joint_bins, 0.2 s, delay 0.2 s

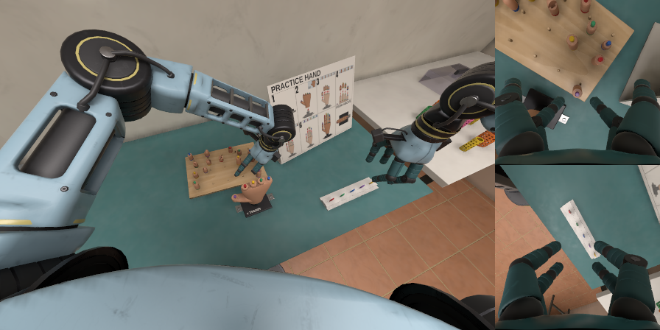R joints 116 79 -107 122 -82 94 -135, 390 -319 201, 0 0 -100, 100 -4 0, 45, tips 19 -31 131, 19 31 131, -19 31 131, -19 -31 131. L joints 107 2 -120 90 -83 73 47, 455 7 87, 15 21 -97, 81 -58 0, 112, tips 19 84 122, 19 -83 122, -19 -28 132, -19 28 132. Torso joints 660. Base. Camera 124 5 568, 55 6 -83, 10 -99 0

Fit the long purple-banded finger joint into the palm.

128 128 128 128 128 128 128 104 128 128 128 128 128 128 128 128 128 128 128 128 124 128 125 127 125 125 128 255 128 128 128 128 128 128 128 128 128 128 128 128 128 128 128 128
